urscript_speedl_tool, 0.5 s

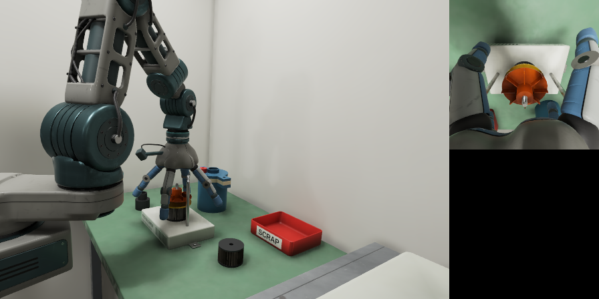R -115 292 765, 0 100 0, 18 0 98, 160, tips 0 -90 158, 115 0 145, 0 90 158, -114 0 146. Base. Camera 375, 1 19 98, 100 -5 0

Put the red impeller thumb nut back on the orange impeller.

speedl(in_tool([0.000, 0.000, -0.008, 0.00, 0.00, 0.00]), a=5)
rq_move(0)
set_thumb([0.000, 0.000, 0.000])
set_index([0.009, 0.000, -0.008])
set_middle([0.000, 0.000, 0.000])
set_ring([-0.006, 0.000, -0.006])
set_base([0.000, 0.000, 0.000])
